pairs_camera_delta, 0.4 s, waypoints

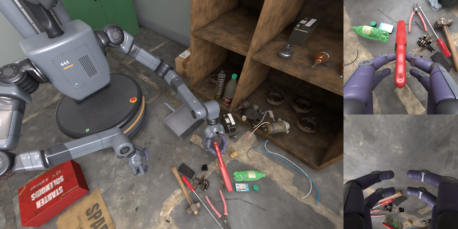R -163 296 939, 26 58 77, -1 -80 60, 26, tips 22 -23 156, 22 23 156, -22 23 156, -22 -23 156. L 262 210 926, 22 91 35, -96 26 -8, 15, tips 23 17 175, 22 -17 175, -22 -35 175, -22 34 175. Camera 1019, -9 -60 -80

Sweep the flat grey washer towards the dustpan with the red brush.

R: position x=+0 y=+0 z=+0 grip=+1 thumb thumb_x=+0 thumb_y=+0 thumb_z=+0 index index_x=+0 index_y=-1 index_z=+0 middle middle_x=+0 middle_y=+0 middle_z=+0 ring ring_x=+0 ring_y=+1 ring_z=+0 | L: position x=-5 y=-31 z=+24 rotation rx=+4.0 ry=-0.4 rz=+1.3 grip=-15 thumb thumb_x=+0 thumb_y=-30 thumb_z=-16 index index_x=+0 index_y=+46 index_z=-30 middle middle_x=+0 middle_y=-1 middle_z=+0 ring ring_x=+0 ring_y=+1 ring_z=+0
